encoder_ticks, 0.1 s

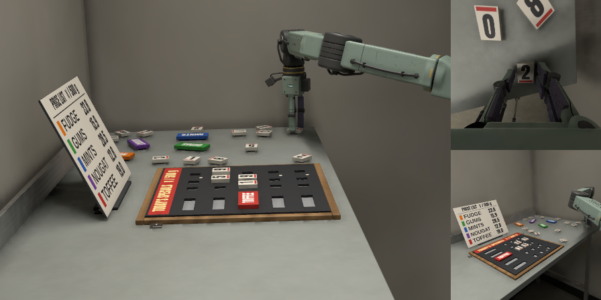R joints 32 101 100 54 75 88 -63, 579 -571 31, 0 0 -100, -37 -93 0, 42. Torso joints 619. Base. Camera 860 1618 485, -3 -97 -23, -100 4 -4
2408,3194,3186,2661,2906,3053,1333,42,619,0,0,2048

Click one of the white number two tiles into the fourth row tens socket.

2408,3192,3187,2663,2907,3050,1331,23,619,0,0,2048
